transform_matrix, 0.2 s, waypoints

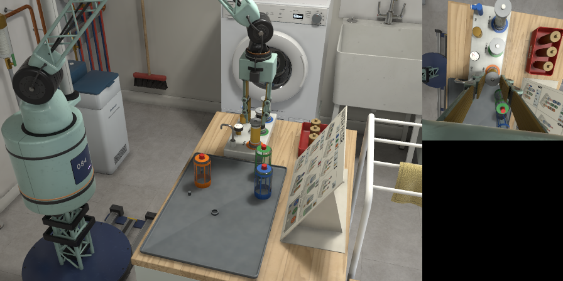R 760 227 167, 0 0 -100, 100 0 0, 45. Base. Camera 1035 -1215 1035, -25 79 -55, 96 29 -2
matrix: 0.003 1.000 0.004 0.760 1.000 -0.003 0.001 0.227 0.001 0.004 -1.000 0.167; gripper: 0.045
base: 0.000 0.000 0.000

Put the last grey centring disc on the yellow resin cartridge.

matrix: 0.003 1.000 0.003 0.761 1.000 -0.003 0.001 0.227 0.001 0.003 -1.000 0.161; gripper: 0.036
